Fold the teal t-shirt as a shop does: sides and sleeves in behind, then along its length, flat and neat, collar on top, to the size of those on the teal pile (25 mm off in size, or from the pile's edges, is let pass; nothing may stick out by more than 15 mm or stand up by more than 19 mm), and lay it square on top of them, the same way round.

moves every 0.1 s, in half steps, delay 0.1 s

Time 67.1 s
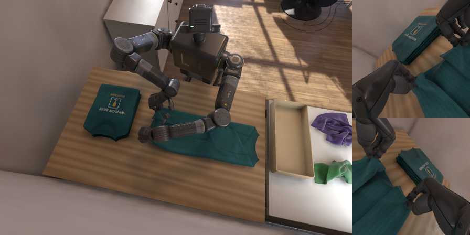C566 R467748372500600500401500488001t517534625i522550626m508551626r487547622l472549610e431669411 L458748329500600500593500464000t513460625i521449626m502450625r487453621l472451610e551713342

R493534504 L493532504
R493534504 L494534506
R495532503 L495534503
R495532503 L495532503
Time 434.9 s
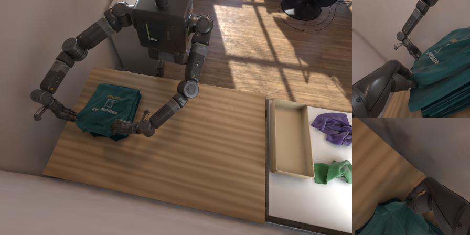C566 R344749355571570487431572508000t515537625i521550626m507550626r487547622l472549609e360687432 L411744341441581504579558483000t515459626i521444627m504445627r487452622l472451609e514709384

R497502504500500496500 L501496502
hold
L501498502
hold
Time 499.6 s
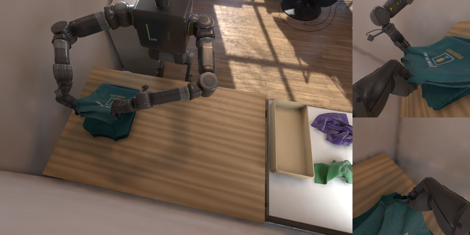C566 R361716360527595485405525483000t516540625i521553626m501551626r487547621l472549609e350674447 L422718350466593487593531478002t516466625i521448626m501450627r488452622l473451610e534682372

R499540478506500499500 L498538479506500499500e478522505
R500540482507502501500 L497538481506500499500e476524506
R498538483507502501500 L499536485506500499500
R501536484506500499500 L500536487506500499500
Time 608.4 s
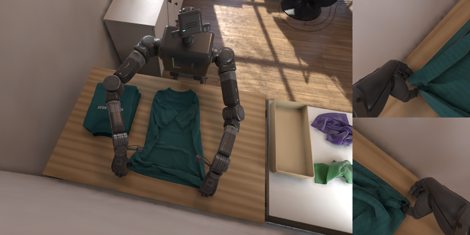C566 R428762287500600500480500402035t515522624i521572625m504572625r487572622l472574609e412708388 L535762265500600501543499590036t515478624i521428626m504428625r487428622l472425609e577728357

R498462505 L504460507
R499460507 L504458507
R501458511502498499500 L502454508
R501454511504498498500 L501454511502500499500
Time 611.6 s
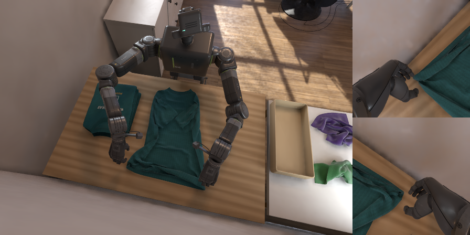C566 R433735300501599510474510404035t515522624i521572625m504572625r487572622l472574609e408692392 L533736276503600509538491592036t515479624i521428626m504428625r487428622l472425609e578718355

R494536480492516502500 L514540467488498504500
R495536482490516503500 L515540469490498503500
R496534484492514502500 L513536473493498504500
R496528484494514501500 L510530477493500504500
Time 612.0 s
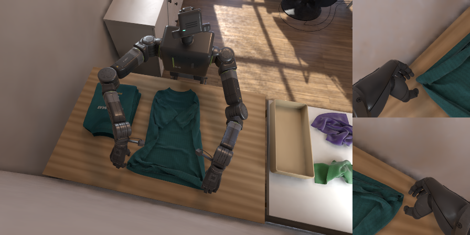C566 R431744295501600504463504407035t515522624i521572625m504572625r487572622l472574609e410695391 L536746269501600502537498593036t515479624i521428626m504428625r487428622l472425609e579722356

R495524487495512503500 L509526479492500502500
R497520490495508503500 L509522484494500501500
R498510496 L504512491496500502500
hold
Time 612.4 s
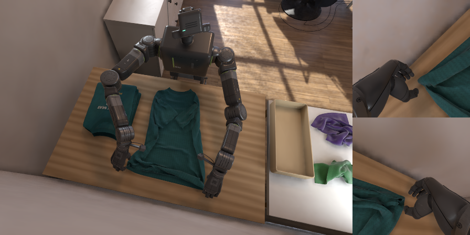C566 R430749292500600500456500410035t515522624i521572625m504572625r487572622l472574609e412698389 L538751264499600498537503593036t515479624i521428626m504428625r487428622l472425609e579724356

hold
hold
R502500499500498500500t500501500r500499500l500499500 L496500497500498500500t500498501i500503500m500502501r500502500l500503500
R503504496500494500500t500505499i500498500m500499500 L491506491502496499500t500496500m500501500
R502508495500490500500t500501500i500499500 L485510488504494498500t501488498i500507499m500503500r500502500
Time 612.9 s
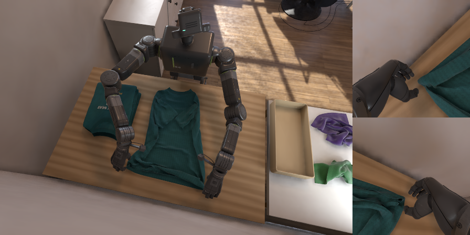C566 R430750292500600500456500410035t515522624i521572625m504572625r487572622l472574609e412699389 L538752263498600497536503593035t515478624i521428626m504428625r487428622l472426609e578724356

R500512496500488500500 L485512485504492498500t500497499i500502499
R502516495499486498500 L486514487504492498500t500502500i500499500m500501500
R503518496497486499500 L487516489504492498500
R499520498498488501500 L489520492502494499500
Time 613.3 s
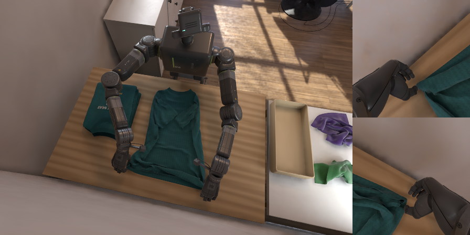C566 R431753290500600500464500407033t515523624i521571625m504571625r487571622l472574609e413701388 L535755260500600500531500595026t515473623i521432625m504431625r487430622l472428609e570721355

R500522500500490500500 L493522495502496499500
R501524502500494500500 L497524499
R502524504 L498522501
R502522504 L501520502
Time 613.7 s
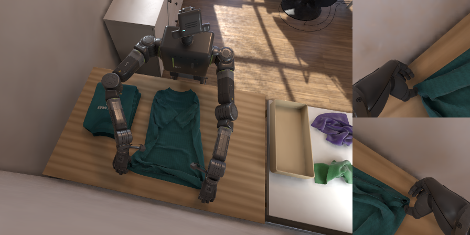C566 R431759289500600500472500404033t515523624i521571625m504571625r487571622l472574609e412704388 L533761258500600502528497596030t515475624i521431625m504431625r487430622l472428609e564719354

R501516502 L500516504
R501508502 L500508504
L500502504
Lt500500501
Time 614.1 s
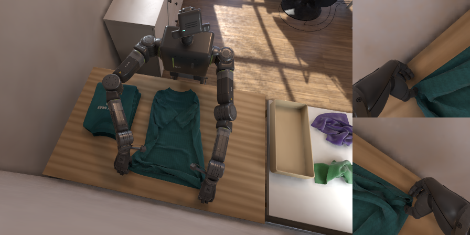C566 R431762289500600500471500404033t515523624i521571625m504571625r487571622l472574609e412706388 L533764257500600502528498596030t515476624i521431625m504431625r487430622l472428609e563719354

hold
hold
R501498502t500502500i500498500m500497500r500497500l500497500 L501502506t500498500i500503500m500503500r500503500l500503500
Rt500505500i500495500m500495500r500495500l500495500 L502502508t500494500i500505500m500505500r500505500l500505500
Rr500494500l500495500 L503504510i500505500r500505500l500505500
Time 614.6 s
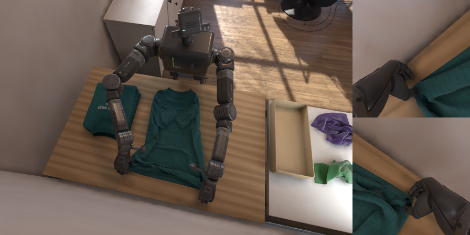C566 R431762289500600500471500404031t515524624i521570625m504570625r487570622l472572609e412706388 L533764258500600502528498596028t515474625i521432625m504432625r487432622l472430609e564720354

Rt500504500i500495500m500495500r500494500l500495500 L503504510t501495500i500505500m500505500r500505500l500505500
R499496503t500504500i500495500m500495500r500494500l500495500 L505504509t501495500i500505500m500505500r500505500l500505500
Rt500504500i500495500m500495500r500494500l500495500 L504504507t501495500i500505500m500505500r500505500l500505500
Rt499504500i500495500m500495500r500494500l500495500 L502504508t500495500i500505500m500505500r500505500l501505500
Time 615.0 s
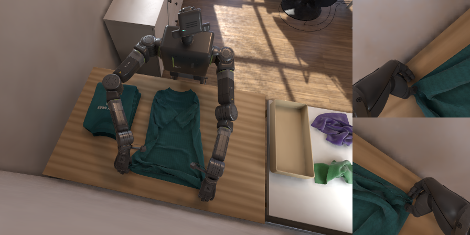C566 R431762289500600500471500404019t516530624i521563625m504563625r487562622l472565609e412706388 L533764259500600502528498596016t515469625i521439625m504439625r487438622l472437609e566722355

Rt499504500i500495500m500495500r500494500l500495500 L502504508t500494500i500505500m500505500r500505500l501505500
Rt500505500i500495500m500495500r500494500l500495500 L503504510t500494500i500505500m500505500r500505500l500505500
R498498501t500505500i500495500m500495500r500494500l500495500 Lt501493500i500506500m500505500r500505500l500504500
Rt500505500i500494500m500495500r500494500l500495500 L504504507t501493500i500506500m500505500r500505500l500505500
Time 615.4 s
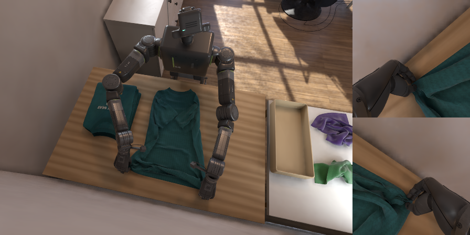C566 R431762289500600500471500404009t515534625i521558626m504558625r487556622l472560609e412706388 L533764260500600502528498596006t514465625i521444626m504444625r487444622l473442609e567723355

Rt500505500i500494500m500495500r500494500l500495500 L504504507t501492499i500506499m500505500r500505500l500505500
Rt500505500i500494500m500495500r500495499l501495500 Lt501491499i500507498m500506500r500506500l500505500
R499496503t500506500i500493499m500494500l501495500 Lt501496499i500505499m500505499r500505500l500505500
Rt500508499m500494499l500495500 Lt502483494i499509497m501505497
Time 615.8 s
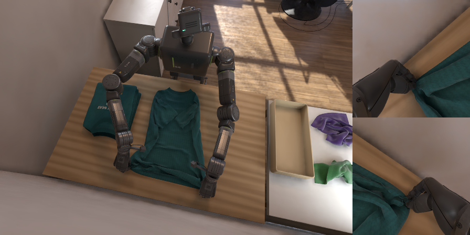C566 R430762289500600500471500404001t515537625i521553626m504553626r487548622l472554609e412706388 L534763260500600502528498596000t515461626i521449626m504448627r487450622l472448609e568724355

Rt501512497i499493498m500496498 Lt503469486i498517493m501509495
Rt503526489i498485494m501492495l500498500 Lt505461479i497521490m501511493
Rt505538481i497478490m501488493
Rt506542478i498477489m501487493
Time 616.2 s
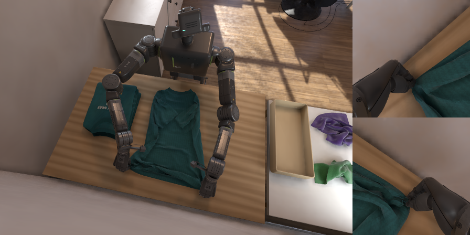C566 R430762289500600500471500404000t514537626i520551626m504552627r487547621l472549609e412706388 L533764260500600502528498596000t511453623i520452625m502450625r487453622l472451609e568724355

Lt508469482
Lt508470483
L501500506
hold
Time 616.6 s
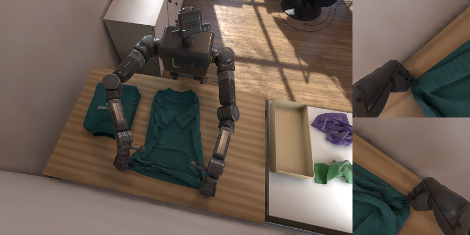C566 R430762289500600500471500404000t515542625i522552626m502549625r487547621l472549609e412706389 L534764260500600502528498596000t512450622i521454624m501450625r487453622l472451609e569724355

hold
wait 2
R500492500 L502494504
R496486497 L504488503498500501500
R495482496498498501500 L504480503
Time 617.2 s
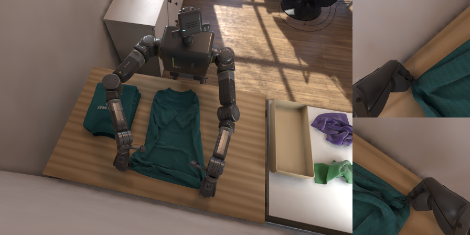C566 R430762289500600500471500404000t515542625i522552626m502549625r487547621l472549609e412705388 L534764261500600502528498596000t512450622i521454624m501450625r487453622l472451609e569724355

R493480495 L504476503496500500500
R492478493498498501500 L502470504
R492476493497498499500 L505472504498500501500
R492476493496498500500 L504470503496500502500
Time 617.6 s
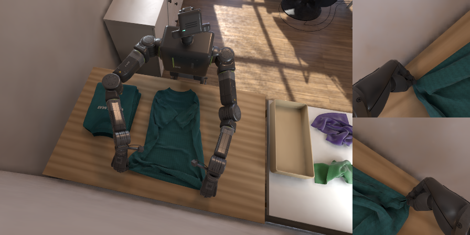C566 R428757287499600499473499404000t515542625i522552626m502549625r487547621l472549609e413704388 L534759261500600500528500596000t512450622i521454624m501450625r487453622l472451609e571724355

R489474492 L504470503
R491476491 L502470504496500502500
R491476491498498501500 L504470503t503507502i500495501m503500500r500496500l500496500
R492478493496498502500 L504474503497500499500
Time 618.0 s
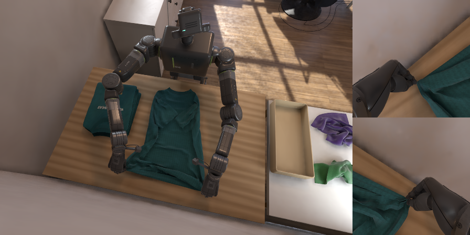C566 R426753285499600497473497404000t515542625i522552626m502549625r487547621l472549609e414703388 L535754260499600498528503596000t512450622i521454624m501450625r487453622l472451609e573723355

R493478495 L502476504497500499500t503502501i499499500m502502499
R494482497 L502478504498500501500t505484493i499509496m501507496e506488499
R495484496498500501500 L502482504498500501500t504488494i499508497m500506497
L502488504498500501500t503498498i500502499m500503498
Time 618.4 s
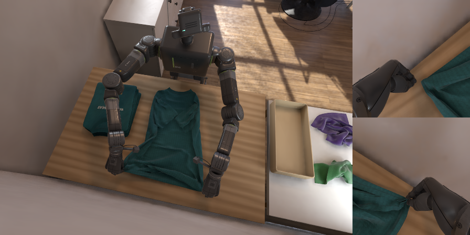C566 R425749283499600496474495403000t515542625i522552626m502549625r487547621l472549609e415701387 L535749260499600496528504596000t512451623i521451625m503448626r487449622l472447609e574721355

Lt502505501i500498501m500502499
Lt502503500i501498501
hold
Lt501501500
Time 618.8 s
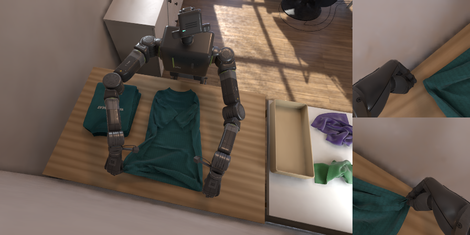C566 R424748283498600495475495403000t514542625i522552626m502549625r487547621l472549609e415701387 L535748260498600495528505596000t512453622i522451625m503448626r487449622l472447609e575721355

Lt501501500m500501500
hold
Lt501502500i501498501
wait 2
L495504503t500503501i501497501m499498500r500498500l500498500
L490508503502500499500t500513502i501490502m500490501r500492500l498490501
L489512501504500498500t500523502i500480501m499482501r500481500l499482501
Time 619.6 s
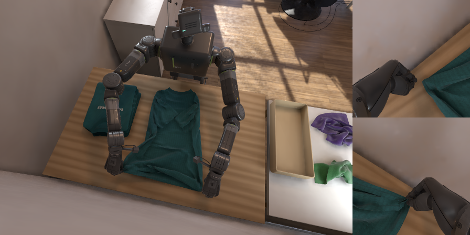C566 R424748283498600495475495403000t514542625i522552626m502549625r487547621l472549609e415701387 L535749261498600496528505596000t513455622i524448626m502447626r487448622l472446609e575721355

L487512500504500498500t500523501i499479500m501484500r500484500l499483500
L484516499504500500500t501515500i500485499m501487499r501491500l502488499
L486516499504500500500t501506500i499493499r500494500l502494499
L488518499504500498500
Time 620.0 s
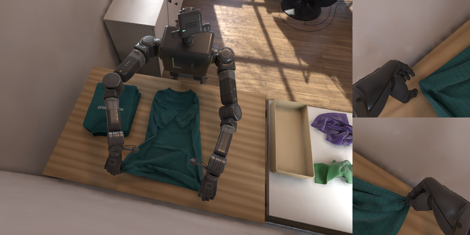C566 R424748283498600495474495403000t514542625i522552626m502549625r487547621l472549609e415701387 L532753260499600499528501596036t513479623i524427627m503429626r488431622l472427609e570720354

L489522501504500498500t501500501i498500499m501500500
L492524502
L494522501502500499500
L496524502t501499500i499501499
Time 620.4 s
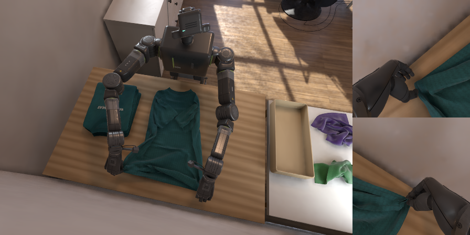C566 R424748283498600495475495403000t514542625i522552626m502549625r487547621l472549609e415701387 L530758259500600502528498596038t514480624i522427626m504427626r487428622l473426609e566719354

L496522502m500500499
L499522503
L499518503
L499514503
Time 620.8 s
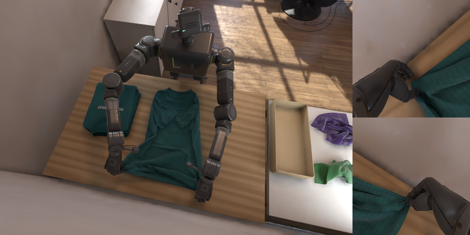C566 R424748283498600495475495403000t514542625i522552626m502549625r487547621l472549609e415701387 L529763259501600502528498596036t515479624i521428625m504428625r487428622l473426609e563720354

L499512503
hold
L500506504
Lt501499501i500500501
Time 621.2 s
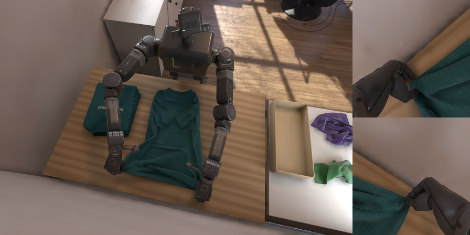C566 R424748283498600495475495403000t514542625i522552626m502549625r487547621l472549609e415701387 L529764259501600502528498596037t514479624i521428625m504427625r487428622l473426609e562721355

hold
Li501499501
hold
Lt501496500i500503500m500502500r500503500l500503500
Lt501493500i500506500m500504501r500506500l500505500
L501508506i500507500l500505500
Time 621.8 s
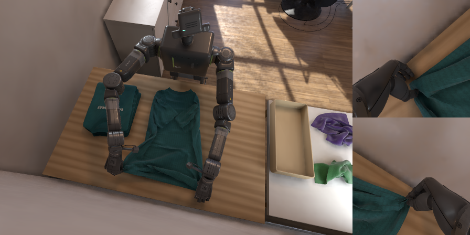C566 R424748283498600495475495403000t514542625i522552626m502549625r487547621l472549609e415701387 L529764259501600502528498596035t514479625i521429626m504428625r487429622l473427609e562720354

Lt501493499i500507499m500505500r500506500l500505500
Lt501493500i500507500m500506500r500506500l500505500
Li500506500m500506500r500506500l500505500
Lt501499500i500505500m500505500r500506500l500505500
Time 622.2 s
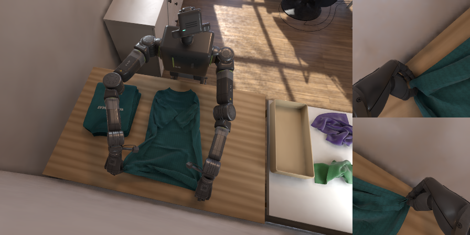C566 R424748283498600495475495403000t514542625i522552626m502549625r487547621l472549609e415701387 L529764259501600502528498596023t514474625i521438626m504435626r487437622l473434609e563721355

Li500506499m500506499r500506500l500505500
Li500506500m500506500r500506500l500505500
Li500505500m500505500r500506500l500505500
Li500505500m500505500r500506500l500505500
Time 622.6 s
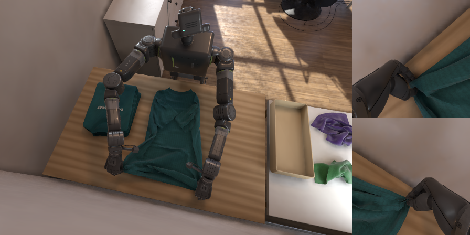C566 R424748283498600495475495403000t514542625i522552626m502549625r487547621l472549609e415701387 L528764259501600502528498596016t514475625i521446626m504442626r487445622l472441609e562721355

Li500506500m500506500r500506499l500505500
Li500506499m500506500r500506499l500505500
Lm500506500l500505500
Lm500506500l500505500
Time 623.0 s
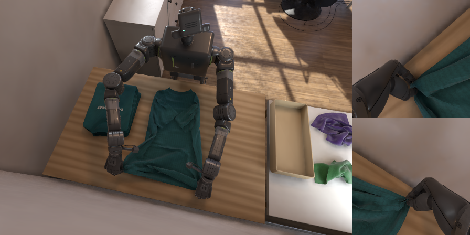C566 R424748283498600495475495403000t514542625i522552626m502549625r487547621l472549609e415701387 L528764259501600502528498596010t514475625i521451625m504448626r487452621l472446609e562721355

Lt502482496i499507497m500504498l500504500
Lt504469490i498514494m501506496
Lt505459483i497519490m501508494
hold
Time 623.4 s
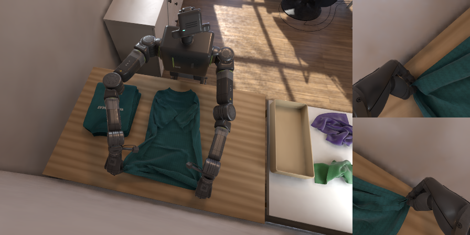C566 R424748283498600495475495403000t514542625i522552626m502549625r487547621l472549609e415701387 L528764259501600502528498596000t514469624i521454624m504453624r487453621l472451609e563721355

Lt505464483m500508496
R501498502 L503506505t505464483m501509496
Lt505463483
hold
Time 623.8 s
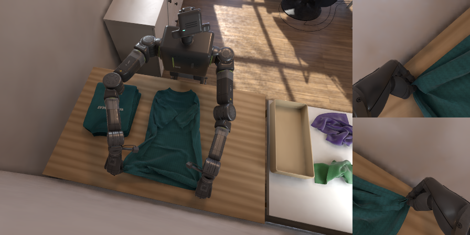C566 R424748283498600495475495403000t514542625i522552626m502549625r487547621l472549609e415701387 L528764259501600502528498596000t514467624i521453625m503454624r487453621l472451609e563721355

L504504507t505463483
Lm503509495
hold
L504506507
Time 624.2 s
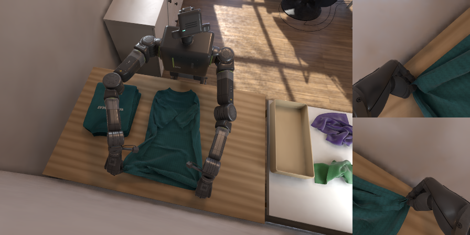C566 R424748283498600495474495403000t514542625i522552626m502549625r487547621l472549609e415701387 L529764260501600502528498596000t514466624i522452625m502454625r487453621l472451609e564722355

hold
L504504507
Lt505464483
L504506507
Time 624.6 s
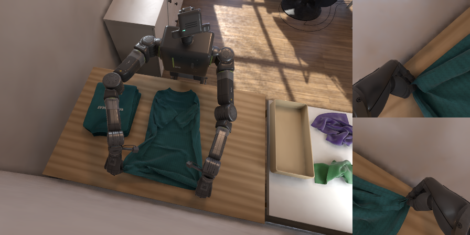C566 R424748283498600495474495403000t515542625i522552626m502549625r487547621l472549609e415701387 L529764260501600502528498596000t514466624i522452625m502453625r487453621l472451609e565723355

hold
hold
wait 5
L505498504
L504490507498500501500
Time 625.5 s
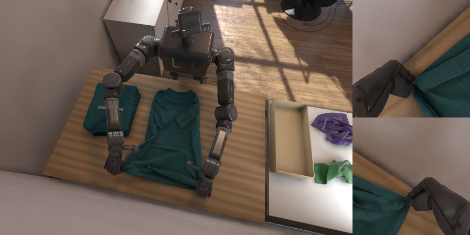C566 R424748283498600495475495403000t514542625i522552626m502549625r487547621l472549609e415701387 L529764260500600502528498596000t514465624i522451625m502453625r487453621l472451609e565723355

L504480507
L505472509
L504468507496500502500
L504468507
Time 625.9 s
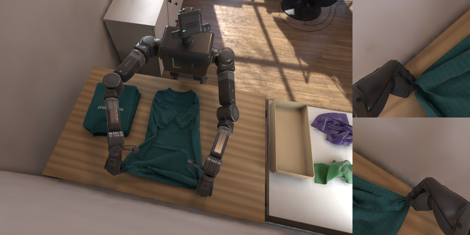C566 R424748283498600495474495403000t515542625i522552626m502549625r487547621l472549609e415701387 L529760261500600501528499596000t514465624i522452625m502453625r487453621l472451609e568724355

L506468506496500500500
L506468503
L511472503498500501500
L513472502496500502500
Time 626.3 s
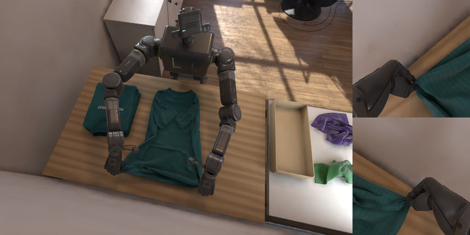C566 R424748283498600495474495403000t515542625i522552626m502549625r487547621l472549609e415701387 L530754262499600498528502596000t514465624i522452625m502453625r487453621l472451609e571724355

L516474501
L520476499498500501500
L518480500498500501500
L513486500
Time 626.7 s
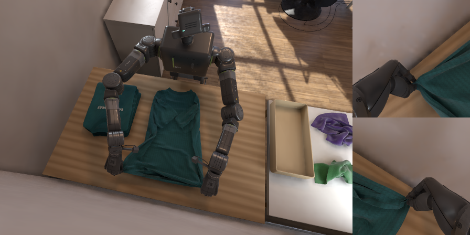C566 R424748283498600495475495403000t515542625i522552626m502549625r487547621l472549609e415701387 L534749261498600496528504596000t514465624i522452625m502453625r487453621l472451609e573722355

L509490500
L505494502
L502498504
hold
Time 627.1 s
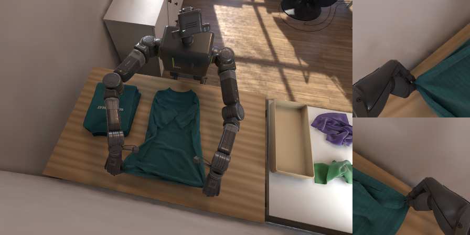C566 R424748283498600495475495403000t515542625i522552626m502549625r487547621l472549609e415701387 L535748261498600496528504596000t514465624i522452625m502454625r487453621l472451609e574721355

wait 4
R499504503 L499504503
R500512500502500499500 L499512503
R500518500 L500518500502500499500
R502520499504500498500 L500522500504500498500
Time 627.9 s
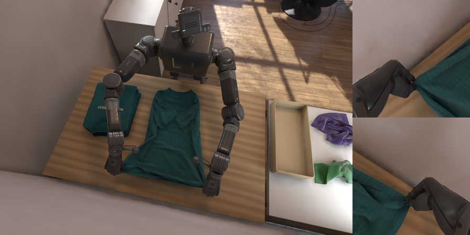C566 R424750282498600496475495403000t515542625i522552626m502549625r487547621l472549609e415702386 L535750261498600496528504596000t514465624i522452625m502453625r487453621l472451609e574722355

R500522500 L498522501504500498500
R500524500504500500500 L498526501504500498500
R502526499504500500500 L498526501504500498500
R504526498504500498500 L498526501504500500500
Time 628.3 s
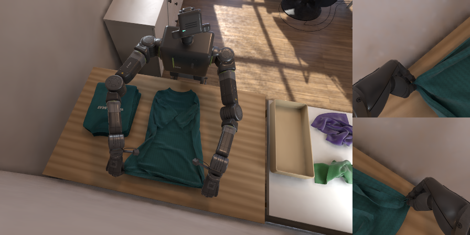C566 R424755282499600499474498403000t515542625i522552626m502549625r487547621l472549609e418704385 L535755260500600499528501596000t514465624i522452625m502453625r487453621l472451609e572723355

R502524499504500498500 L498524501504500500500
R502520499504500500500 L496520500504500498500
R502516499 L498516501504500498500
R503514501502500499500 L499514503
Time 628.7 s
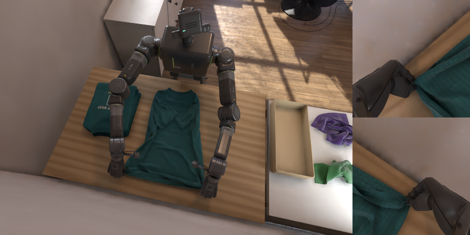C566 R425761281500600502475502403000t515542625i522552626m502549625r487547621l472549609e422707383 L534761260500600502528498596000t514465624i522452625m502453625r487453621l472451609e568722355

R500508504502500499500 L499508503
hold
hold
hold
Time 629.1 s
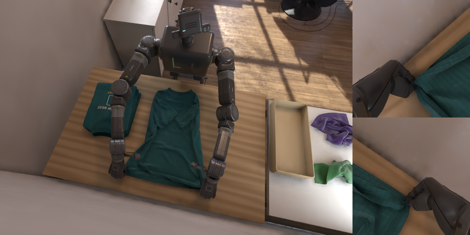C566 R425763281501600503475503403000t515542625i522552626m502549625r487547621l472549609e424708382 L534763259501600503528497596000t514465624i522452625m502453625r487453621l472451609e567722355

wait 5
Rt505533483i497480491m503493496r500502501l500502500 Lt505468485i497517491m502507496r500498501l500498500
Rt502513493i499497498m502503498r499512502l498509501 Lt502485494i499501498m501495499r499488502l498491501
Rt501488499i499513500m501514500r498524502l499520501 Lt501506500i500483501m501480501r499479501l499479501
Rt500479500i499518500m501517500r499522500l500521500 Lt500515501i500479500m501477501r500479500l500479500
Rt500475501i499518499m501516500r501514499 Lt500519502i499480500m502481500r501488499
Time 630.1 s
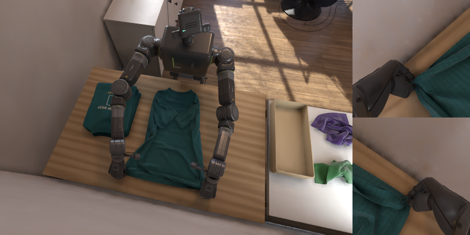C566 R425763281501600503475503403004t515539623i522559626m503558625r486564623l471562610e424708382 L534763259501600503528497596008t515465623i522442626m503441625r486438623l470437611e567722355

Rt500486501i500511499m501512500l501508499 Lt500511501r501493499l501493499
Rt500496500i500504499m500506500l501504500 Li499496500m501497500l501496499
hold
Ri500499500 Lt500499500i500501500
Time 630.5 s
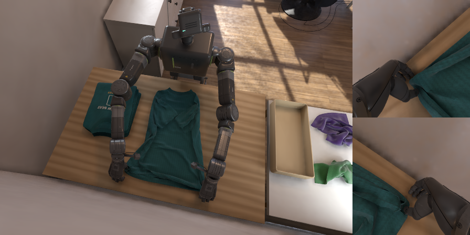C566 R425763281501600503475503403037t515521624i521573625m504572625r487573622l472574609e424708382 L534763259501600503528497596037t515479624i521427625m504427625r487428622l472426609e567722355

hold
L499496503
R501496502
L499496503
R501496502 L501498502
